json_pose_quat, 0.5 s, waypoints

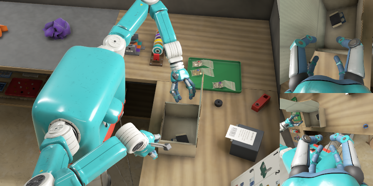R 336 -205 314, 13 57 -81, -67 -55 -49, 30, tips 0 -22 123, 22 0 123, 0 21 123, -22 0 123. L 376 247 131, 41 -51 -76, -67 -73 13, 70, tips 0 41 123, 41 0 123, 0 -42 123, -41 0 123. Base. Camera 570 -1098 1454, -21 69 -69, 96 27 -1
{"right": {"position": [0.336, -0.205, 0.314], "rotation": [0.301, -0.879, 0.366, 0.051], "gripper": 0.030, "thumb": [0.000, -0.022, 0.123], "index": [0.022, 0.000, 0.123], "middle": [0.000, 0.021, 0.123], "ring": [-0.022, 0.000, 0.123]}, "left": {"position": [0.376, 0.247, 0.131], "rotation": [0.182, 0.881, -0.321, 0.296], "gripper": 0.070, "thumb": [0.000, 0.041, 0.123], "index": [0.041, 0.000, 0.123], "middle": [0.000, -0.042, 0.123], "ring": [-0.041, 0.000, 0.123]}, "base": [0.000, 0.000, 0.000]}

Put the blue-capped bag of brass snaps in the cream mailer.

{"right": {"gripper": 0.029}, "left": {"position": [0.376, 0.401, 0.139], "rotation": [0.150, 0.944, -0.042, 0.291], "thumb": [0.000, 0.042, 0.123], "index": [0.042, 0.000, 0.123]}}
